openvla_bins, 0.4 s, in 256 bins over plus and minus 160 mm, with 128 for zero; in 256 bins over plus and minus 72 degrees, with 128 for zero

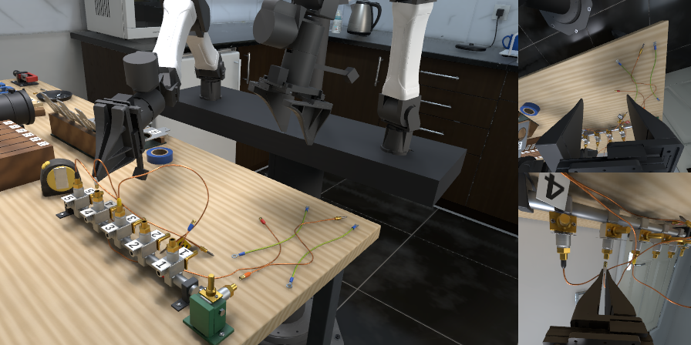R -260 3 684, -27 55 -79, 96 17 -21, 5. L 73 -77 802, -24 92 30, 57 38 -73, 75. Camera 419, 6 -90 -43

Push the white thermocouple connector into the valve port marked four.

128 131 130 128 128 128 0 128 128 128 128 128 128 255
